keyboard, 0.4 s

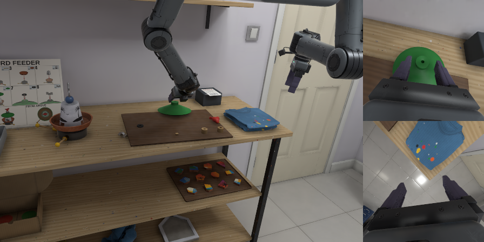R 514 344 1239, -15 99 5, 20 -2 98, 94. L 7 495 1400, -28 65 71, 93 0 37, 60. Base. Camera 576, 3 40 91, 100 -7 0

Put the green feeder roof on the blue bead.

L> a6 f16 w15
